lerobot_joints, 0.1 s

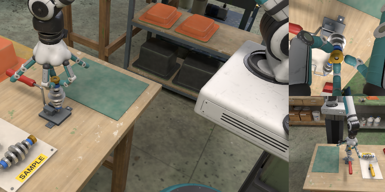R joints -27 45 90 0 45 -126, 588 273 151, 0 0 -100, -89 45 0, 32, tips 0 -24 132, 111 -36 131, 14 19 132, -14 20 133, -113 -37 129. Torso joints 815. Base. Camera 27 708 709, 37 -66 -65, -81 -57 12
{"j1.pos": -27.3, "j2.pos": 45.0, "j3.pos": 89.6, "j4.pos": -0.1, "j5.pos": 45.4, "j6.pos": -125.8, "grip.pos": 21, "thumb_x.pos": 0.0, "thumb_y.pos": -24.3, "thumb_z.pos": 132.1, "index_x.pos": 111.3, "index_y.pos": -36.2, "index_z.pos": 130.6, "middle_x.pos": 14.2, "middle_y.pos": 19.4, "middle_z.pos": 132.3, "ring_x.pos": -14.2, "ring_y.pos": 19.8, "ring_z.pos": 132.6, "little_x.pos": -112.6, "little_y.pos": -36.6, "little_z.pos": 129.2, "t1.pos": 815.2, "forward.pos": 0.0, "left.pos": 0.0, "turn_left.pos": 0.0}

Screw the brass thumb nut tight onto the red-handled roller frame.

{"j1.pos": -27.3, "j2.pos": 45.1, "j3.pos": 89.5, "j4.pos": -0.1, "j5.pos": 45.5, "j6.pos": -125.5, "grip.pos": 15, "thumb_x.pos": 0.0, "thumb_y.pos": -19.8, "thumb_z.pos": 132.1, "index_x.pos": 113.5, "index_y.pos": -37.0, "index_z.pos": 128.4, "middle_x.pos": 11.5, "middle_y.pos": 15.8, "middle_z.pos": 132.3, "ring_x.pos": -11.6, "ring_y.pos": 16.2, "ring_z.pos": 132.6, "little_x.pos": -111.8, "little_y.pos": -36.4, "little_z.pos": 129.6, "t1.pos": 815.2, "forward.pos": 0.1, "left.pos": 0.1, "turn_left.pos": 0.0}
